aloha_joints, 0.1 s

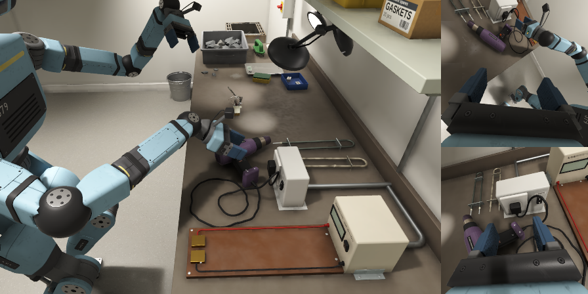R joints 77 22 -83 80 -158 62 73, 822 -103 166, 87 0 -49, 0 -100 0, 64. L joints 61 35 -23 99 -94 90 12, 644 244 369, 32 -71 -63, -65 -64 40, 94. Torso joints 324. Camera 744 -844 720, 2 80 -60, 100 -3 -1
[1.057, 0.617, -0.407, 1.730, -1.636, 1.576, 0.218, 1.00, 1.347, 0.392, -1.447, 1.399, -2.763, 1.077, 1.266, 0.68, 0.324]

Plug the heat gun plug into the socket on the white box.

[1.058, 0.616, -0.407, 1.729, -1.636, 1.576, 0.218, 1.00, 1.354, 0.401, -1.445, 1.424, -2.752, 1.099, 1.261, 0.68, 0.324]
